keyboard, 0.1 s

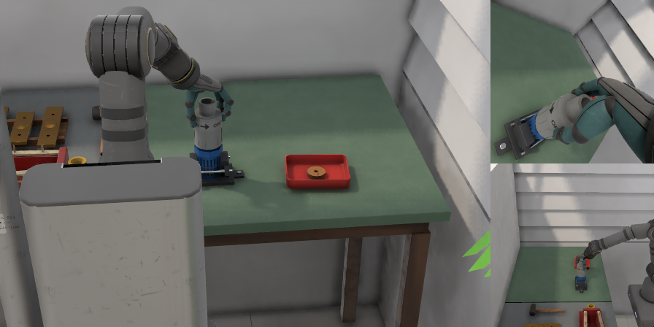R -82 794 1429, -1 100 0, 85 1 52, 48, tips 12 11 104, 21 71 105, 5 72 105. Base. Camera 935, 0 53 85, 100 1 0

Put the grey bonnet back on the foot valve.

> a1 e12 x15
